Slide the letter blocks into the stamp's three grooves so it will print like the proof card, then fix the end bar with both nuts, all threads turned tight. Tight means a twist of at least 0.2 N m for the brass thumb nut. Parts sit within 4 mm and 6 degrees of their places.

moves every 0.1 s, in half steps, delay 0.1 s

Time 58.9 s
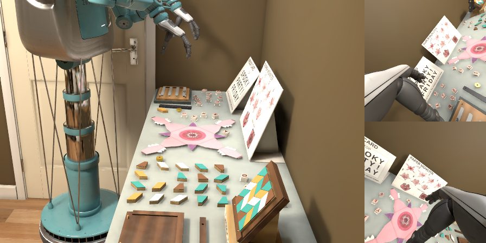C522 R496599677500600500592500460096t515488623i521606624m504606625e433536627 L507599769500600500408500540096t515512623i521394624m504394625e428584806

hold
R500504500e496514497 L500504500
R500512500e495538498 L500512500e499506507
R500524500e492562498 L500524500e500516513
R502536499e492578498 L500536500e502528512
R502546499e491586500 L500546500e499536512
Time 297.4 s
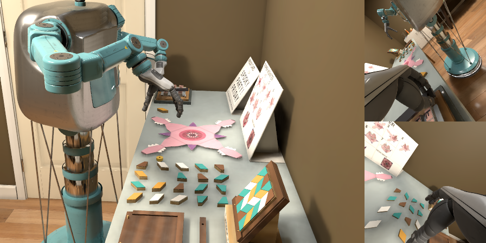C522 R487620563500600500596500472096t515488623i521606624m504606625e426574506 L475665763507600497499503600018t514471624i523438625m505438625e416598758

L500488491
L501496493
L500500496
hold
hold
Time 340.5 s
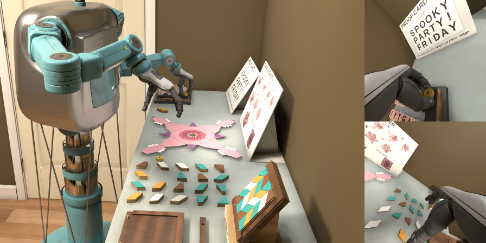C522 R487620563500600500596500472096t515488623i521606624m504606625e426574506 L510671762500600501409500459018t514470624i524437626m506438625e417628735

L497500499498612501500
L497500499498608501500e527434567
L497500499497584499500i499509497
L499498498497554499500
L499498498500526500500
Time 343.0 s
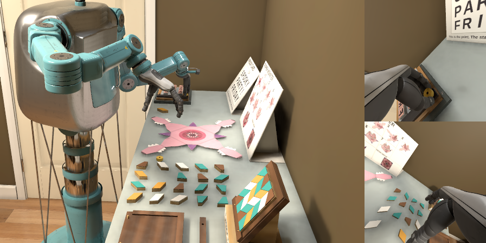C522 R487620563500600500596500472096t515488623i521606624m504606625e426574506 L510671761500600500481500402018t515470624i524437625m506435625e437640714

L498500501500596500500
L497500499500612500500t500490497
L499500498499616498500
L499498498499616498500
L499498498497616499500
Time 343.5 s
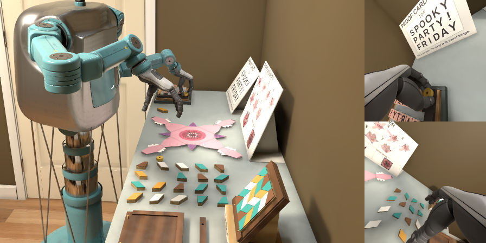C522 R487620563500600500596500472096t515488623i521606624m504606625e426574506 L509671761499600501409500459018t515469624i524437626m506435625e417629734

L499500498497614499500e496418590
L500498500499610498500t500493498i499506498
L500498500499584498500t500497499i499503499m500501499
L500498500499550498500t501500500i500499500m500499500
L499498498499512498500t501501500i500498500
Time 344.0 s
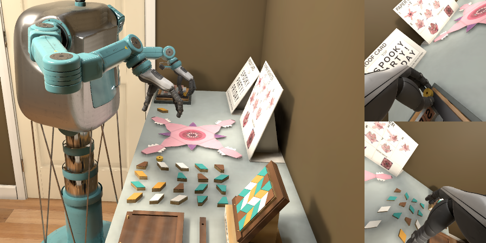C522 R487620563500600500596500472096t515488623i521606624m504606625e426574505 L509671761500600500408500538019t515470624i524437625m506434625e421614750

L500498500500480500500t500501500i500498500m500498500
L500498500500444500500t500502500i500497500m500497500e474538464
L500500500500412500500t500503500i500497500m500497500e470562439
L502500499500394500500t500502500
L502500499500388500500e507572417
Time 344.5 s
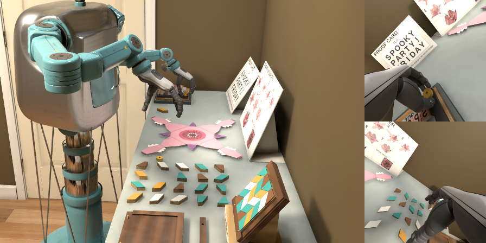C522 R487620562500600500596500472096t515488623i521606624m504606625e426574506 L509671761500600499401499483026t515473624i524433625m506431625e416625739

L503500501502384499500t500501500i500497500m500501500
L503498501502384499500t500500501i499502500m500501500
L503498501503384501500t500496500i499505500m500504500
L500498500501386502500m500504500
L502498499501410502500t500495500i500506500m500504500
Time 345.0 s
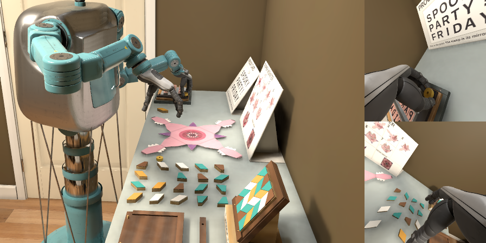C522 R487620562500600500596500472096t515488623i521606624m504606625e426574506 L509671761501600499465499406022t515471624i524436626m506434625e433640716

L502500499503444501500t500501500i500500499m500504500
L497500499503482501500t501499499i500502499m500501499
L497500499501516502500t502494498i499503499m500502499
L500500500501556502500t501490498i499506499m500503499e446494536
L500500500500590500500t500491498i499507498m500504499
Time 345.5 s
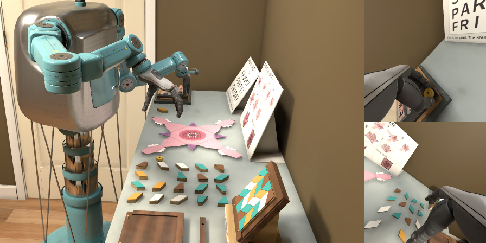C522 R487620562500600500596500472096t515488623i521606624m504606625e426574506 L510671761500600500471500404019t516470624i524436626m506436625e434640715

L498500501500610500500
L498500501498616501500
L499500498498616501500
L499500498499616498500
L499500498499614498500
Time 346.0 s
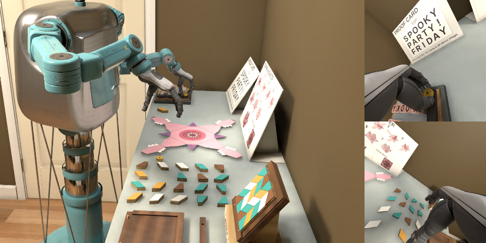C522 R487620563500600500596500472096t515488623i521606624m504606625e426574506 L509671761499600501403499475018t515469624i524437625m506435625e417626738

L497500499497612499500e519430574
L500498500497590499500
L500498500499558498500
L499498498499530498500
Lt501494498i499504499m500503499
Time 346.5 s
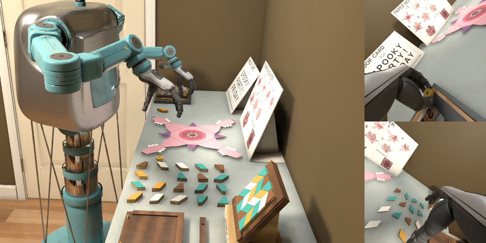C522 R487620563500600500596500472096t515488623i521606624m504606625e426574506 L509671761500600500409500541018t514469624i524437625m506435625e422615749

L499498498500504500500t501495499
Lt501494499
Lt501493499i499505499
L499500498498494501500t500496499i500502499m500502499
L501500497498486501500t500500499i500499500m500499500
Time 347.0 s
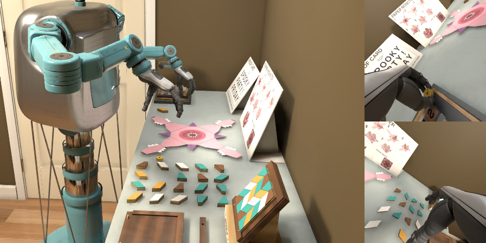C522 R487620563500600500596500472096t515488623i521606624m504606625e426574506 L509671761500600500409500541018t514470624i524437625m506435625e422615749

L499500498500460500500t500501500
L499500498501426502500t501502500i500498500m500498500
L500500500500402500500t501502500i500497500m500498500e465544455
L503500501501392497500t500503500i500497500m500498500
L503498501501386497500t500502500m500498500
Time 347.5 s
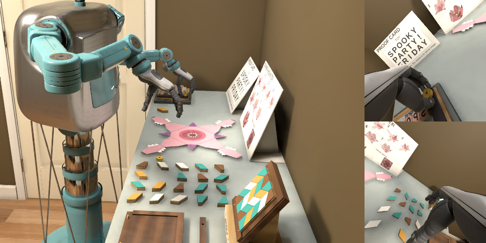C522 R487620563500600500596500472096t515488623i521606624m504606625e426574506 L509671761500600500403499476025t514473624i524434625m506432625e416624740

L502498499502384499500i500498500m500499500
L502498499500384500500t501496500i499505500m500505500
L503498501500386500500m500505500
L502500499501398502500i500505500m500505500
L501500497501422502500t500501500i500500499m500505500
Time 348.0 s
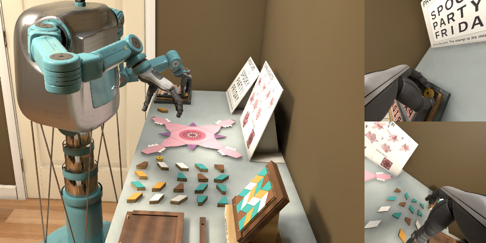C522 R487620562500600500596500472096t515488623i521606624m504606625e426574506 L510671761501600499469500405020t515471624i524436626m506435626e433639718

L499500498501458502500t500498499i500502499m500502499
L499502498501498502500t501493498i499504499m500503498
L499502498501540502500t501490498i499506499m500504498
L500500500501580502500t501492498
L500500500498606501500
